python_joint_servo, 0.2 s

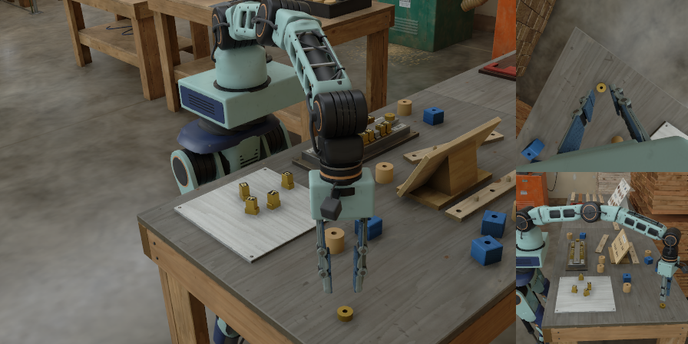R joints 20 71 -16 33 15 72 12, 686 -305 76, 7 -6 -100, -65 -76 0, 35. Torso joints 400. Base. Camera 1247 -875 704, -71 53 -47, 62 78 -7
arm.servo_j([0.347, 1.242, -0.285, 0.578, 0.259, 1.256, 0.202])
arm.gripper.move(0.035)
torso.move(0.400)
base.move(0.000, 0.000, 0.000)

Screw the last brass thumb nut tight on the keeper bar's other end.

arm.servo_j([0.340, 1.271, -0.280, 0.617, 0.261, 1.179, 0.202])
